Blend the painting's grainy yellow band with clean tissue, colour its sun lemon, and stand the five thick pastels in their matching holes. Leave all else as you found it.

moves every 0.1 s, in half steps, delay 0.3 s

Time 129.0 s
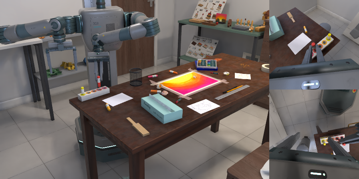C525 R397644614500600500596500528128e318594637 L445663618501572431400500498016e523592647

hold
hold
hold
L502498501
hold
L504498501
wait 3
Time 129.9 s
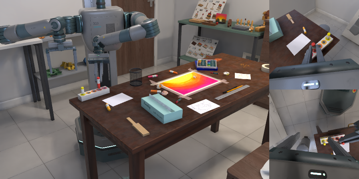C525 R397644614500600500596500528128e318594637 L445664618501571430400500499016e523592647

hold
L500500500
L500504500
L500510500
L502512501
L501514503
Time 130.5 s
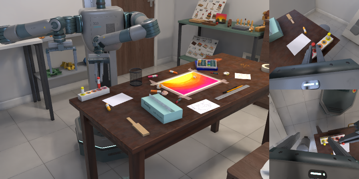C525 R397644614500600500596500528128e318594637 L445664618501571430400500499016e523592647

L501512503
L501512503
L501512503
L501514503
